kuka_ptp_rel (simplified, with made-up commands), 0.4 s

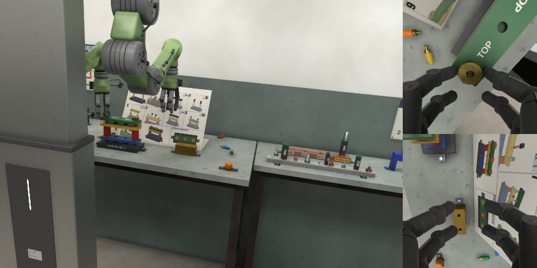R joints 0 -26 76 64 116 152 118, 454 -197 187, 0 0 -100, 100 -2 0, 36, tips 19 -26 146, 18 26 146, -18 25 146, -18 -25 146. L joints -22 -32 59 89 112 157 168, 371 81 152, 0 0 -100, -83 -55 0, 34, tips 19 24 147, 18 -25 147, -18 -25 146, -18 25 146. Torso joints 790. Base. Camera -844 -605 499, 94 18 -30, 22 -97 7

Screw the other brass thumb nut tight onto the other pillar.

R: PTP_REL {A1 0.01, A2 0.06, A3 -0.03, A4 -0.04, A5 0.01, A6 -0.01, A7 0.00}
L: PTP_REL {A1 0.01, A2 0.13, A3 0.24, A4 -0.55, A5 0.39, A6 -0.38, A7 -1.62}
L: GRIP(10.4)
L: SET_thumb({thumb_x 0.0, thumb_y -10.5, thumb_z -4.2})
L: SET_index({index_x 0.0, index_y 16.5, index_z -6.4})
L: SET_middle({middle_x 0.0, middle_y 15.9, middle_z -6.0})
L: SET_ring({ring_x 0.0, ring_y -15.9, ring_z -6.0})
